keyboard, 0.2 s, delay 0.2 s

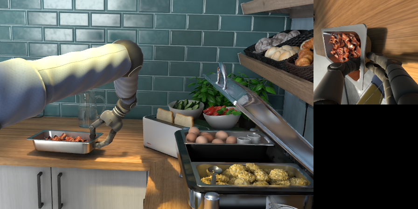R -275 543 1701, -59 79 14, 77 61 -19, 2, tips 0 -14 176, 15 10 178, -15 10 178. Camera 612, 1 21 98, 100 -2 0

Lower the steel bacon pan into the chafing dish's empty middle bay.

> a1 r16 s4 x2
